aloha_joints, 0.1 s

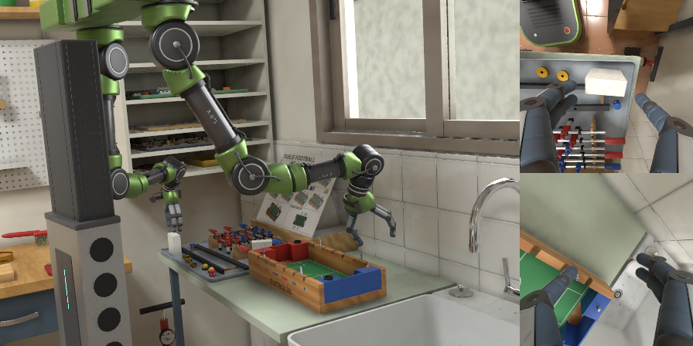R joints 23 20 77 22 -108 32, 600 -395 157, 37 -15 -92, 51 -79 34, 83, tips 0 -51 146, 12 50 147, -12 50 147. L joints 25 -11 106 -32 -72 -124, 379 422 117, 0 0 -100, 21 98 0, 83, tips 0 51 146, 12 -50 147, -12 -50 147. Torso joints 837. Base. Camera -653 -1521 589, 60 79 -13, 79 -61 -7
[0.439, -0.187, 1.859, -0.567, -1.252, -2.160, 0.66, 0.000, 0.051, 0.146, 0.012, -0.050, 0.147, -0.012, -0.050, 0.147, 0.397, 0.355, 1.339, 0.376, -1.878, 0.560, 0.66, 0.000, -0.051, 0.146, 0.012, 0.050, 0.147, -0.012, 0.050, 0.147, 0.837, 0.000, 0.000, 0.000]

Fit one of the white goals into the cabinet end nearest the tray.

[0.441, -0.187, 1.819, -0.574, -1.218, -2.140, 0.66, 0.000, 0.051, 0.146, 0.012, -0.050, 0.147, -0.012, -0.050, 0.147, 0.397, 0.355, 1.339, 0.375, -1.878, 0.561, 0.67, 0.000, -0.051, 0.146, 0.012, 0.050, 0.147, -0.012, 0.050, 0.147, 0.837, 0.000, 0.000, 0.000]
